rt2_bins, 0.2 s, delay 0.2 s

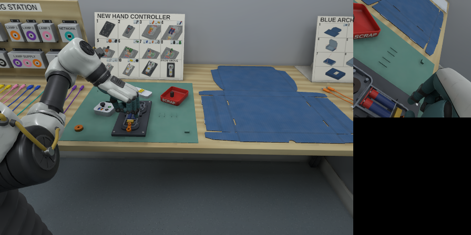R 339 -394 61, 0 0 -100, -16 -99 0, 6, tips 19 36 109, 15 70 129, 6 44 75, -10 41 66, -23 38 60. Base. Camera -224 -463 458, 79 -12 -60, -14 -99 1

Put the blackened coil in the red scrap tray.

0 128 128 128 128 128 128 66 128 126 127 128 128 128 128 128 128 128 128 128 128 128 128 128 128 128
